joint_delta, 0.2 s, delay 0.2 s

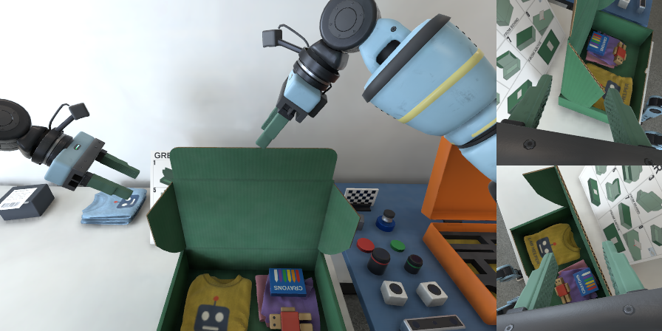R joints 113 19 -62 72 95 -89 -23, 580 -33 1225, 17 51 -84, 98 -21 7, 51. L joints 91 52 -54 83 114 -78 -52, 567 243 1122, 15 -75 -65, -98 -17 -3, 59. Torso joints 468. Base. Head 0 31. Camera 163 0 1410, 85 0 -52, 0 -100 0

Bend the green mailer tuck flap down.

R516430498359520457354500 L518436499377517410373500 B500500500 E500500
